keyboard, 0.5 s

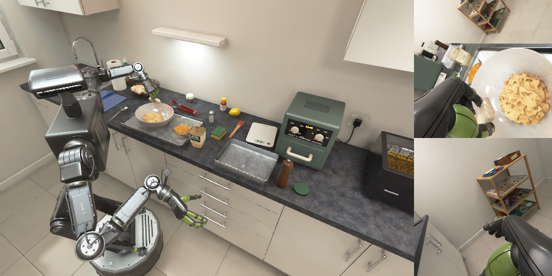R -18 800 525, 89 43 18, 20 0 -98, 96, tips 15 -12 123, 21 106 124, 4 106 126, -13 107 121, -27 101 104. L -363 769 1354, 19 98 11, -54 1 84, 12, tips 15 -28 125, 15 -66 127, 7 -43 72, -10 -41 64, -22 -39 58. Base. Camera 911, 0 63 77, 100 -1 0

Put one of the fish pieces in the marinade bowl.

R> d1 f1 L> d1 x12 thumb 0 -1 0 B 82 -126 0.1
